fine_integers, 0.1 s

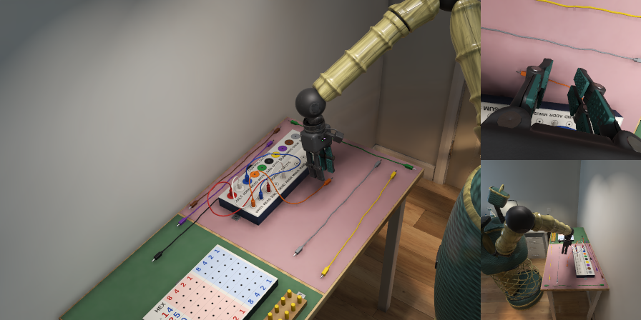R 582 -237 132, -18 8 -98, 35 94 1, 36. Base. Camera 189 974 1270, 37 -67 -65, -90 -42 -9
58164,-23688,13202,-5259,-29057,-639,3592,0,0,0

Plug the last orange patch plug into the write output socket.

58018,-24117,11906,-11436,-27935,-815,3594,-9,0,-5
